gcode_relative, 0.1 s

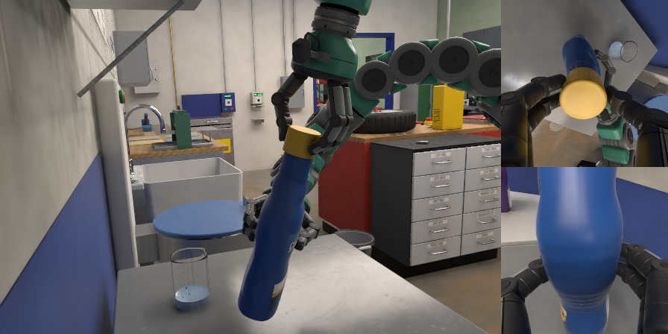R 704 -80 164, 24 95 -20, 94 -18 30, 56, tips 0 -38 145, 12 36 147, -12 33 146. L 662 -58 320, 28 -12 -95, 74 -60 30, 40, tips 0 28 145, 12 -28 146, -12 -29 146. Camera 737 493 384, 0 -98 -18, -100 0 -5

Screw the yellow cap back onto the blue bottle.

T1 G91 G1 X0.0 Y0.0 Z0.0 A0.0 B0.0 C0.0 S41.0
T2 G91 G1 X0.0 Y0.0 Z0.0 A0.0 B0.0 C0.0 S24.6
